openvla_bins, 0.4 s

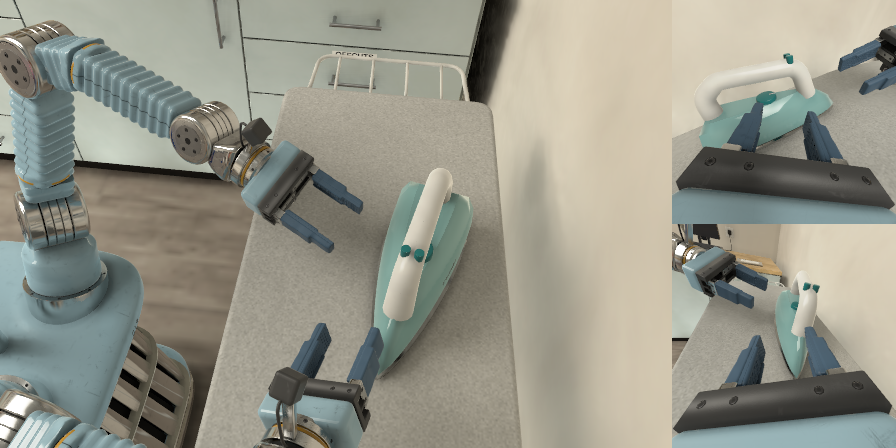R 13 130 662, 35 -59 72, 90 0 -44, 54. L 4 -1 766, 81 55 -19, -58 78 -22, 54. Camera 1574, 2 -63 -78

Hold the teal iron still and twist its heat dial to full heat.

150 122 139 169 128 174 146 152 136 124 83 89 90 146
